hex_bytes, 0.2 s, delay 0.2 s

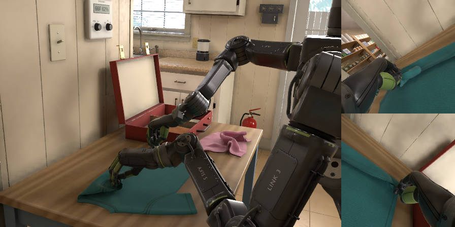R -36 428 1067, -15 99 6, -91 -17 38, 0, tips 13 56 117, 21 47 123, 3 58 127, -12 48 122, -28 50 110. L -124 427 813, -49 87 6, 86 50 -12, 0, tips 20 -54 119, 23 -62 127, 5 -47 121, -12 -50 122, -27 -52 109. Base. Camera 461, 1 27 96, 100 -4 0

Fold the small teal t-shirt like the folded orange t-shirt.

8017DD816800800800FFF800800800800800800800800800800800800800800800804814819800800800FFF800800800800800800800800800800800800800800800800800800
